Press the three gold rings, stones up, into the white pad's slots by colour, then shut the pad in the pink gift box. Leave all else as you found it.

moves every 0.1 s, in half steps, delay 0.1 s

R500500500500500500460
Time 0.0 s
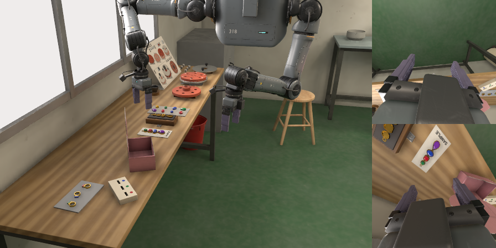C525 R449650629499600495561496421094e430547695 L545656582494600499448496415094e616632634

R504502488498496500460
R510504471494488499460
R520508444486472500500
R529514419477450503500
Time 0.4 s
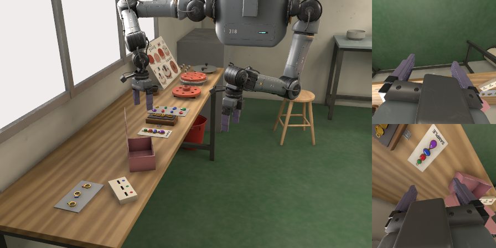C525 R451651622501599490570492429082e430556695 L545656582494600499448496415094e616632634

R533516404469434508460
R536516398462426511463
R536518398459424517500
R536522398459426521500
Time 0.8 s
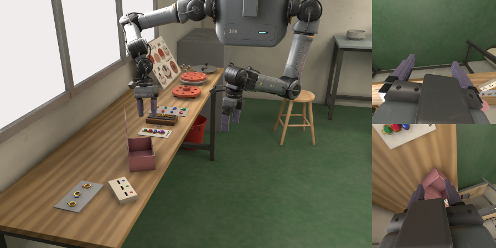C525 R459655600505594465597487478052e433572693 L545656582494600499448496415094e616632634

R533530408463438521500
R526538427471454518500
R516538454482472512500
R507532479491490505500
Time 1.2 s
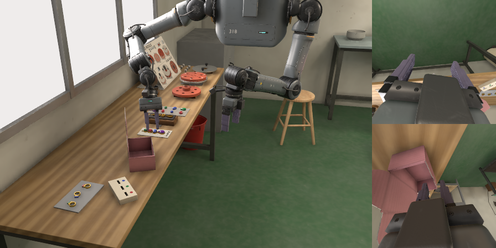C525 R464663584509585449599499516030e437585690 L545656582494600499448496415094e616632634

R501520494
R500510500
R500504500
hold
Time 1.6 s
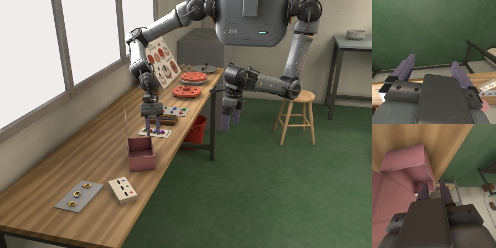C525 R465666583509585448599500517030e438588690 L545656582494600499448496415094e616632634

hold
hold
R496506499500498500500
R492514497
R489526494500498500500
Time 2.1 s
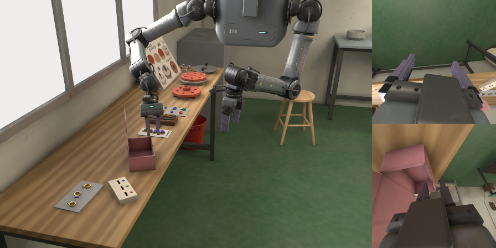C525 R464667583509585448598500517030e439588690 L545656582494600499448496415094e616632634

R489534494500498500494
R493536495
R496534497
R500524500500500500494
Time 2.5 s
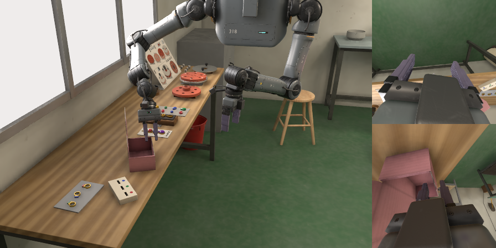C525 R462674582510585448598500518024e441592688 L545656582494600499448496415094e616632634

R500514500
R500508500
hold
hold
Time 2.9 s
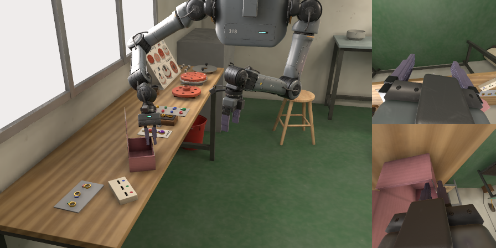C525 R462677582510585448598500518019e441593688 L545656582494600499448496415094e616632634

R500500500500500500494
hold
R500500500500500500495
hold
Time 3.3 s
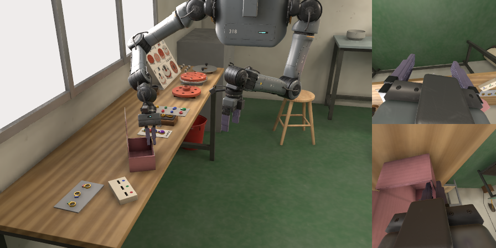C525 R462677582510585448598500518007e441593688 L545656582494600499448496415094e616632634

R500500500500500500497
hold
hold
hold
R496498512500498500497
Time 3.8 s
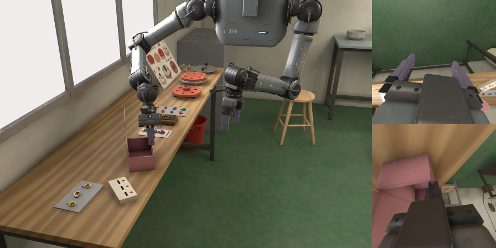C525 R462677582510585448598500518002e441593688 L545656582494600499448496415094e616632634

R495496526
R492496543500494500500
R491496555500490500504
R486498563500490500500
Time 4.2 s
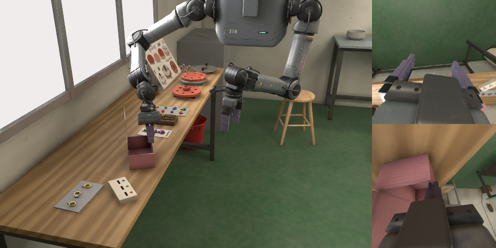C525 R461676589512585449598500522001e438586694 L545656582494600499448496415094e616632634

R485500565500488500500
R487500565500488500500
R488500559500488500500
R489502549500490500500
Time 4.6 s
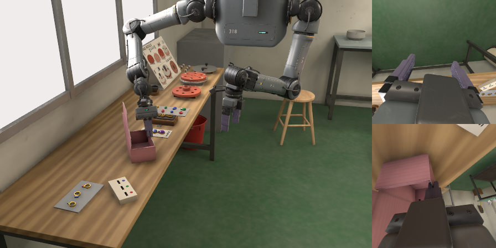C525 R458676603516585450595500530002e434572699 L545656582494600499448496415094e616632634

R491504537500494500500
R495504524500496500500
R498502514500496500526
hold
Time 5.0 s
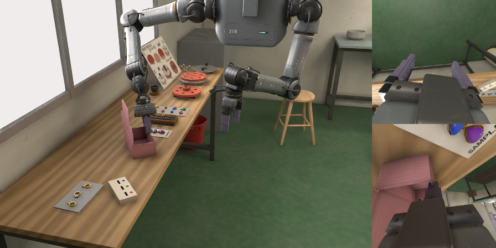C525 R456677610519585451594500535002e433566699 L545656582494600499448496415094e616632634

R500500502
hold
hold
hold
